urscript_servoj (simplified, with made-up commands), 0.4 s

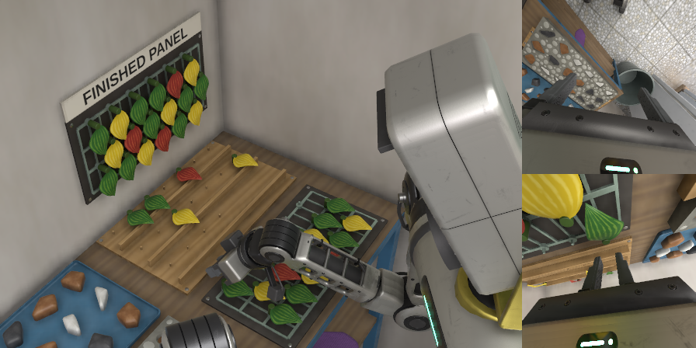R joints -7 3 12 130 -12 -85 26, 393 -361 54, 54 -39 -75, 61 79 4, 24. L joints 109 37 -85 108 109 -101 73, 385 123 300, 0 0 -100, 0 100 0, 110. Torso joints 472. Base. Camera 337 470 1042, -3 -74 -67, -100 4 -1
right: servoj([-0.1306, 0.0597, 0.2032, 2.2613, -0.2117, -1.4816, 0.4549])
right: rq_move(199)
left: servoj([1.8940, 0.6528, -1.4828, 1.8861, 1.9082, -1.7547, 1.2778])
left: rq_move(0)
set_torso([0.472])
set_base([0.000, 0.000, 0.0000])

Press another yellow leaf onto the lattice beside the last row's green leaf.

right: servoj([0.1222, 0.2348, 0.3790, 2.0108, 0.0170, -1.6053, 0.3091])
set_base([0.000, 0.000, 0.0003])
